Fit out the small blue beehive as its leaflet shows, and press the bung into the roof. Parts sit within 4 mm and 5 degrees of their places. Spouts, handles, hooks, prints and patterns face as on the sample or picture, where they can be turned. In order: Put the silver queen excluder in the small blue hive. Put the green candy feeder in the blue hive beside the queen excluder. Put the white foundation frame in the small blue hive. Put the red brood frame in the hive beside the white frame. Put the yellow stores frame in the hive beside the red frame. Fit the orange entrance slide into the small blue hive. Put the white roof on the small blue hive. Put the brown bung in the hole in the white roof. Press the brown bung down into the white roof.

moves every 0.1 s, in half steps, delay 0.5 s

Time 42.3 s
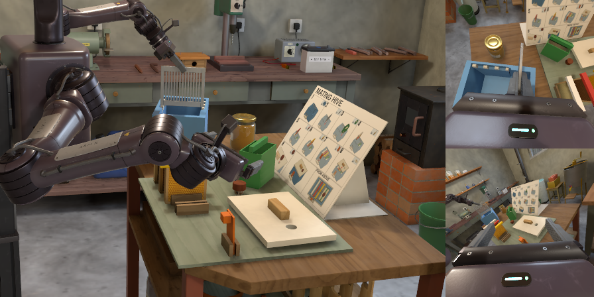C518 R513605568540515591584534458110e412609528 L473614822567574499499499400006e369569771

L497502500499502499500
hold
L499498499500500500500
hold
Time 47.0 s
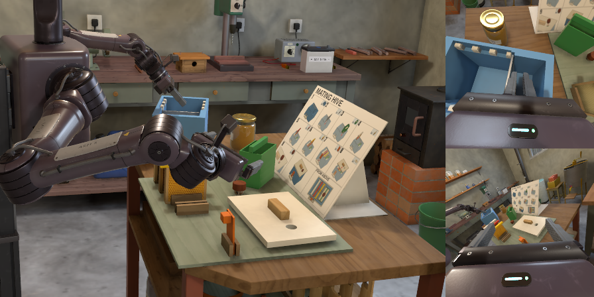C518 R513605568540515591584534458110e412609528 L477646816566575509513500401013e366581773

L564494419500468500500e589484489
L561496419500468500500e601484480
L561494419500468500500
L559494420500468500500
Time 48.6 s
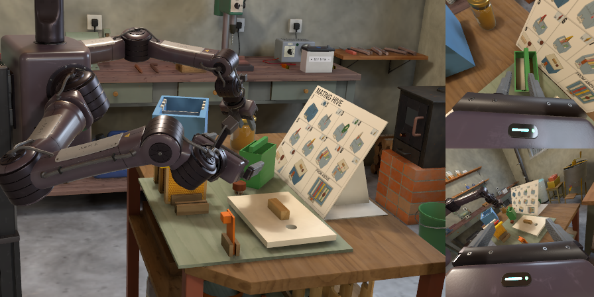C518 R514605567540515591584534458110e411609528 L533646749532575559588500453035e441580730

L500504506
L499502504
hold
L494500503
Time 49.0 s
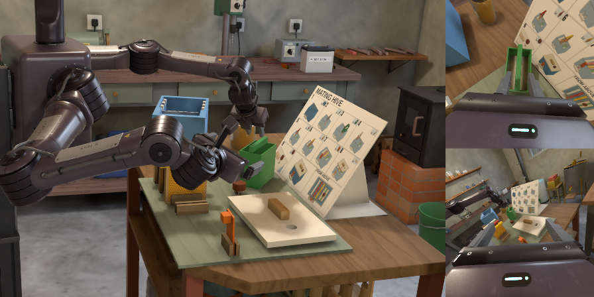C518 R514605567540515591584534458110e411609528 L537650749529575560590500457035e445585719

hold
hold
L494498500
hold
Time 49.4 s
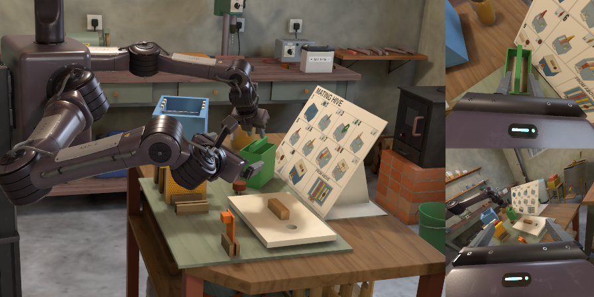C518 R514605567540515591584534458110e411609528 L538651750529574560590500457035e445586719

hold
hold
L493498501
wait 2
L494498503
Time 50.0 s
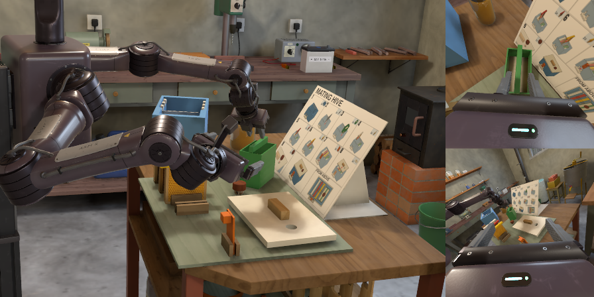C518 R514605567540515591584534458110e411609528 L538651750529574560590500457035e445586719

hold
L496502504
L497508508
L500518517
L504528527
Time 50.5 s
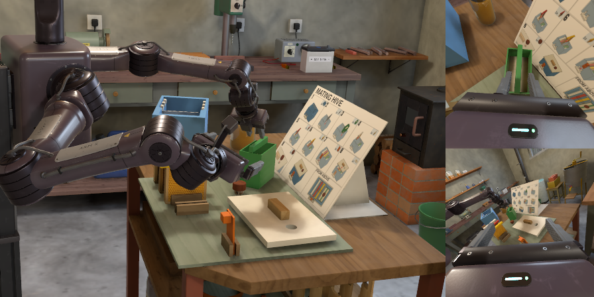C518 R514605567540515591584534458110e411609528 L537651750529574560590500457035e445586719

L508532528500500500491
L512528524500502497500e511542437
L507524521500500497500e505532456
L500520517500500500500e500518489
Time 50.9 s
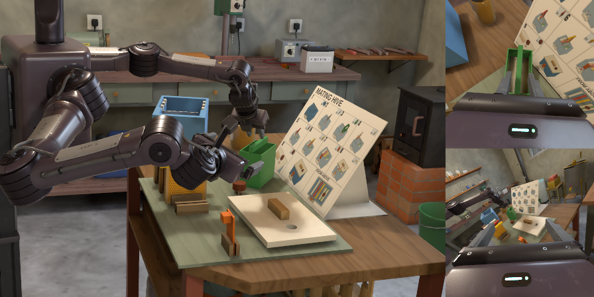C518 R514605567540515591584534458110e411609528 L538652751529574561590500457035e445586719

L488518517e498510507
hold
hold
hold
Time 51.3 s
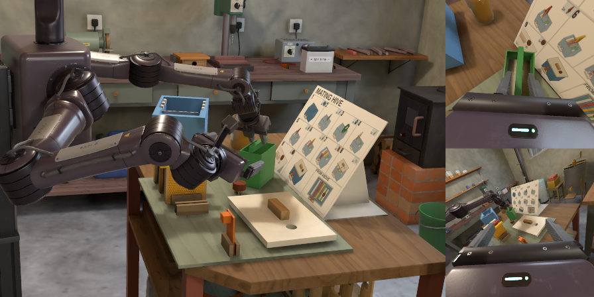C518 R514605567540515591584534458110e411609528 L542659757530574560590499456035e447595709

L493496498500500500474
hold
hold
hold
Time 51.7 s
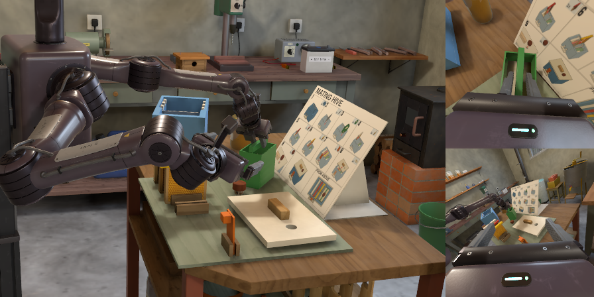C518 R513605568540515591584534458110e411609528 L541662759529574560590500457026e447596710

L493492501
L493482501e500492511
L493460501e498482527
L492434500e497470534
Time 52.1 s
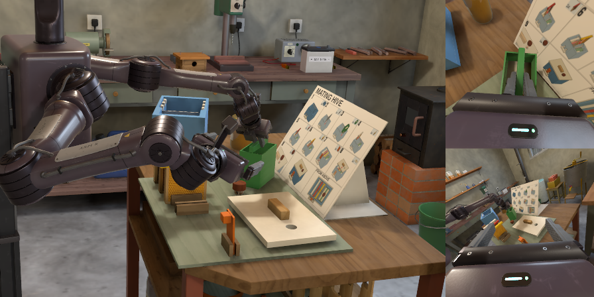C518 R514605567539515591584534458110e411609528 L541662759529574560590500457014e447596710

L490412498e495462532
L490400498e495458518
L490398501e499456504
L490400504501502499500
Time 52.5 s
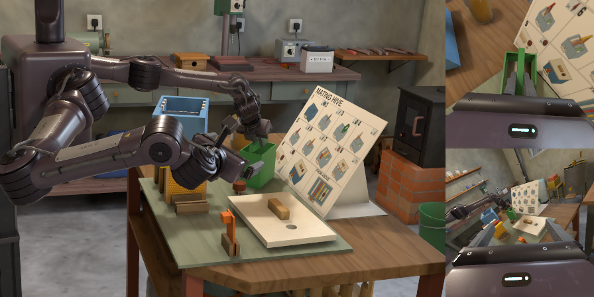C518 R514605567539515591584534458110e411609528 L542661759528575560590501457015e446594713

L483402511501506499500
L471406519500512497500
L457416533500516497500
L444434546501522499500
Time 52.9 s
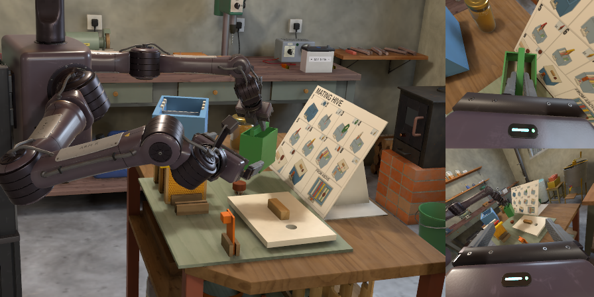C518 R513605567540515591584534458110e411609528 L541642759528575560590500457015e445585719

L435452551500528500500
L430468554500532500500
L425480558501534499500e401494599
L424492560501534499500e388488586
